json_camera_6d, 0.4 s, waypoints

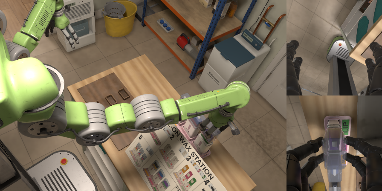R 280 139 1074, -12 57 82, -88 32 -35, 33, tips 19 -24 146, 18 25 146, -18 25 146, -18 -24 146. L -397 -280 1290, -10 56 82, 90 40 -17, 126, tips 18 74 147, 18 -74 147, -18 -74 147, -18 74 147. Base. Camera 1133, 10 -56 -82
{"right": {"position": [0.280, 0.139, 1.074], "rotation": [0.464, 0.757, -0.460, -0.878, 0.325, -0.352], "gripper": 0.033, "thumb": [0.019, -0.024, 0.146], "index": [0.018, 0.025, 0.146], "middle": [-0.018, 0.025, 0.146], "ring": [-0.018, -0.024, 0.146]}, "left": {"position": [-0.397, -0.280, 1.290], "rotation": [0.425, -0.721, 0.547, 0.900, 0.403, -0.167], "gripper": 0.126, "thumb": [0.018, 0.074, 0.147], "index": [0.018, -0.074, 0.147], "middle": [-0.018, -0.074, 0.147], "ring": [-0.018, 0.074, 0.147]}, "base": [0.000, 0.000, 0.000]}

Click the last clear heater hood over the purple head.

{"right": {"position": [0.274, 0.166, 1.113], "rotation": [0.465, 0.755, -0.462, -0.879, 0.330, -0.345], "gripper": 0.018, "thumb": [0.019, 0.008, 0.130], "index": [0.018, -0.020, 0.120], "middle": [-0.018, -0.021, 0.120], "ring": [-0.018, 0.021, 0.120]}, "left": {"position": [-0.397, -0.281, 1.290], "rotation": [0.425, -0.721, 0.547, 0.900, 0.403, -0.167], "gripper": 0.126, "thumb": [0.018, 0.074, 0.147], "index": [0.018, -0.074, 0.147], "middle": [-0.018, -0.074, 0.147], "ring": [-0.018, 0.074, 0.147]}, "base": [0.000, 0.000, 0.000]}
